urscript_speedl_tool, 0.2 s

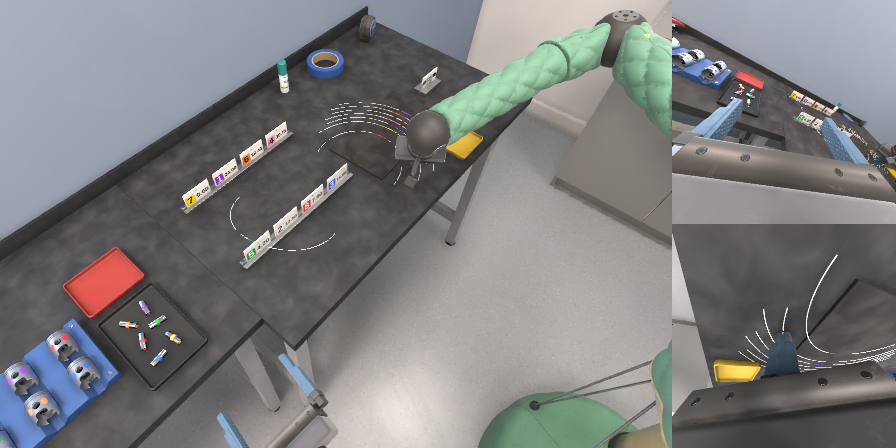R 193 809 751, 5 89 45, -99 0 11, 0. L -121 666 163, -63 7 77, 72 -29 62, 110. Camera 826, -1 82 57, 100 1 0

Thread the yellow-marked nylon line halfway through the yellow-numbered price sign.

speedl(in_tool([-0.060, 0.030, -0.076, -0.01, 0.00, -0.04]), a=5) # right
rq_move(255) # right
speedl(in_tool([-0.001, 0.000, 0.002, 0.00, 0.00, 0.00]), a=5) # left
rq_move(0) # left
